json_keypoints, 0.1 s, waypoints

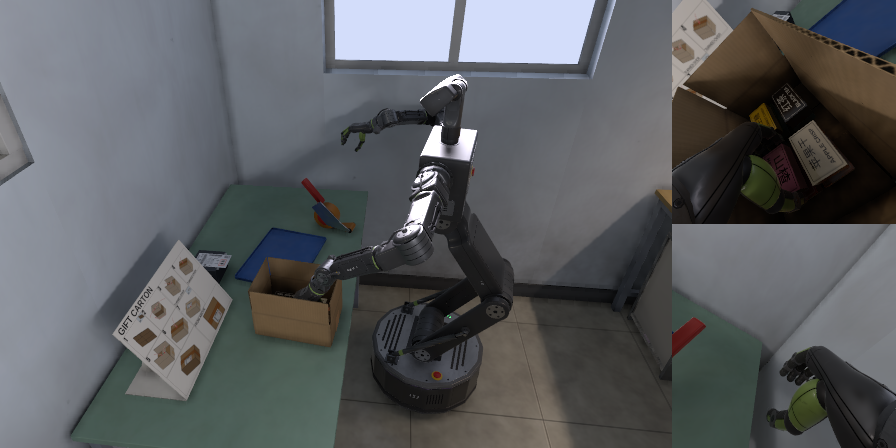R 477 -284 297, 37 1 -93, 93 0 37, 50, tips 15 14 125, 21 80 126, 4 79 125, -12 80 122, -27 81 110. L 350 535 63, -17 -2 -99, -98 -9 17, 67, tips 16 -6 125, 21 -87 125, 4 -87 125, -13 -87 122, -27 -84 109. Base. Camera -111 1527 1177, 28 -77 -57, -94 -33 -1
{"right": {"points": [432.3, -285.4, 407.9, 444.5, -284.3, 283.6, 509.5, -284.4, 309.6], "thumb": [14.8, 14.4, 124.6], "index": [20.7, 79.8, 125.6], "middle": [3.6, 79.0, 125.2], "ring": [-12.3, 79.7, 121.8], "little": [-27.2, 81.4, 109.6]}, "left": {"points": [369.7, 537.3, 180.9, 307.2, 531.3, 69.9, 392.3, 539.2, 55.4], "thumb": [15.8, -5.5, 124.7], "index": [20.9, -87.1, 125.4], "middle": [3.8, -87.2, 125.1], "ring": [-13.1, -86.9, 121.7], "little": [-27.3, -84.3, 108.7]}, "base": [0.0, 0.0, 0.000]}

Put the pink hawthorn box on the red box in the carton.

{"right": {"points": [432.6, -285.7, 408.0, 444.2, -284.6, 283.4, 510.0, -284.1, 309.7], "thumb": [14.9, 14.4, 124.6], "index": [20.6, 80.7, 125.6], "middle": [3.8, 79.9, 125.3], "ring": [-12.4, 79.5, 121.7]}, "left": {"points": [369.3, 537.7, 180.7, 307.0, 531.7, 69.4, 393.1, 539.7, 55.2], "thumb": [15.7, -4.3, 124.7], "index": [20.9, -88.9, 125.4], "middle": [3.8, -89.2, 125.0], "ring": [-13.1, -88.9, 121.7], "little": [-27.3, -86.3, 108.7]}, "base": [0.0, 0.1, 0.000]}
